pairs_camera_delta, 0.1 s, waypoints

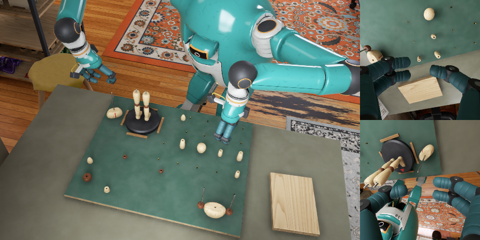R -260 -133 1169, 28 53 80, -87 -21 44, 37, tips 0 -27 130, 12 27 131, -12 27 131. L 146 43 1033, -5 67 74, 53 -61 59, 28, tips 0 23 129, 12 -22 131, -12 -22 131. Base. Camera 990, 5 -66 -75

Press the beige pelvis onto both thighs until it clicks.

R: position x=-3 y=+50 z=+50 rotation rx=+9.7 ry=+17.5 rz=+22.0 grip=-1 thumb thumb_x=+0 thumb_y=+0 thumb_z=+0 index index_x=+0 index_y=+0 index_z=+0 middle middle_x=+0 middle_y=-1 middle_z=+0 | L: position x=+0 y=-1 z=+0 rotation rx=-0.5 ry=-0.4 rz=+0.3 grip=-1 thumb thumb_x=+0 thumb_y=+0 thumb_z=+0 index index_x=+0 index_y=+0 index_z=+0 middle middle_x=+0 middle_y=+1 middle_z=+0 | base forward=+0 left=-1 turn_left=+0.0
